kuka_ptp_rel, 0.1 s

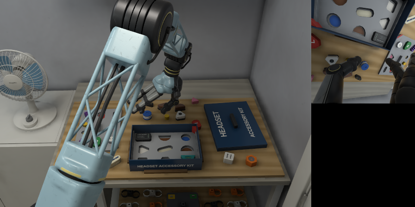R joints 45 43 13 89 4 58 -131, 659 -362 122, -1 27 -96, -6 96 27, 71, tips 0 -16 176, 30 126 155, 0 78 178, -30 127 155. Torso joints 535. Base. Camera -302 -151 943, 77 -15 -63, -22 -98 -3

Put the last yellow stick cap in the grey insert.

PTP_REL {A1 -1.77, A2 1.01, A3 -1.03, A4 -1.01, A5 -3.01, A6 -2.28, A7 -0.38}
GRIP(71.6)
